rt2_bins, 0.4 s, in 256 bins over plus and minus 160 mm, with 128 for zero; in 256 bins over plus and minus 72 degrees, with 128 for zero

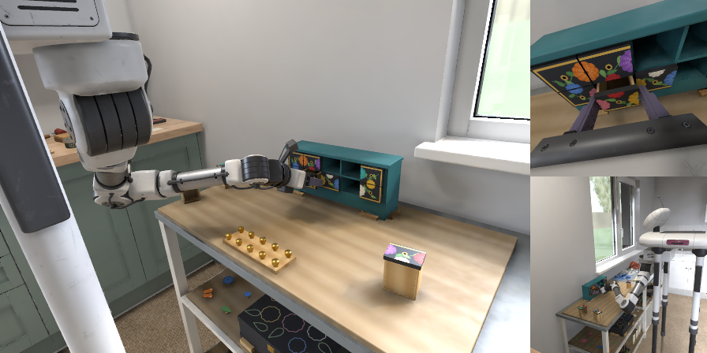R 744 27 87, 91 0 -42, 0 -100 0, 67. Base. Camera 99 -490 427, 63 69 -36, 71 -70 -8

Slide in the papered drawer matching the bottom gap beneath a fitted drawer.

0 110 125 128 128 128 128 100 128 128 128
